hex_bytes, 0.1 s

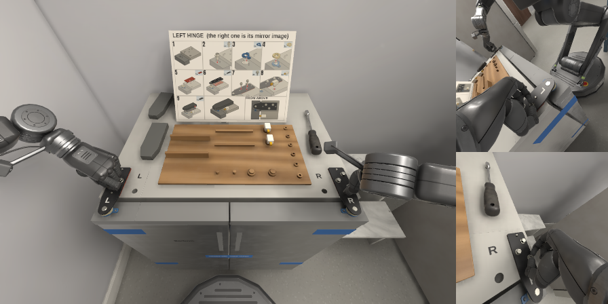R 344 458 261, 2 100 3, 74 -3 67, 0, tips 17 35 106, 19 55 109, 6 45 63, -10 43 56, -22 41 51. L -330 460 264, 3 100 -2, -95 4 30, 1, tips 17 -35 106, 18 -57 109, 6 -45 63, -10 -42 56, -22 -41 51. Base. Head 0 43. Camera 465, 0 76 65, 100 0 0

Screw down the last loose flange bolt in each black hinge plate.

8008008007FC7E5ADCFF08008008008008008008008008008008008008008008008008028047FD80BAD5FFF800800800800800800800800800800800800800800800800800800800800
